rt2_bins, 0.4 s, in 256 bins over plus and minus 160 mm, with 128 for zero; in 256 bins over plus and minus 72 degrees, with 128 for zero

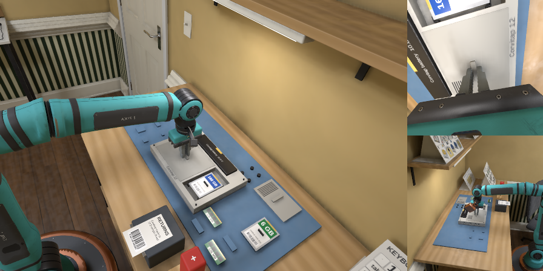R 615 -184 60, 1 -1 -100, -96 27 -1, 11. Base. Camera 135 -617 743, 60 44 -67, 65 -75 8

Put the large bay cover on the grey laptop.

0 129 128 138 128 128 128 195 128 128 128
